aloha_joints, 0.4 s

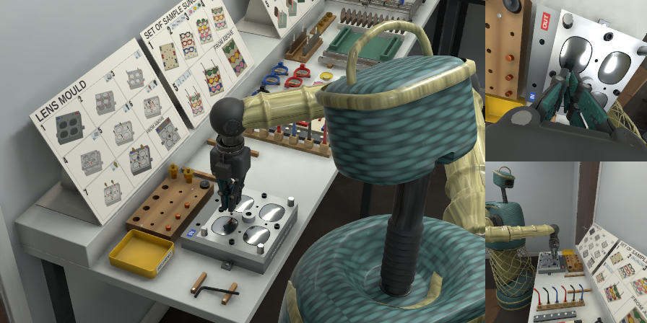R joints 100 38 80 109 -85 -84 123, 710 -75 98, 0 0 -100, -79 -61 0, 4. Torso joints 587. Base. Camera -404 477 1115, 72 -37 -59, -47 -88 -1
[1.748, 0.658, 1.393, 1.903, -1.476, -1.458, 2.141, 0.04, 0.587, 0.000, 0.000, 0.000]

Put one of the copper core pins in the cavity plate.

[1.747, 0.659, 1.390, 1.904, -1.480, -1.454, 2.140, 0.00, 0.587, 0.000, 0.000, 0.000]
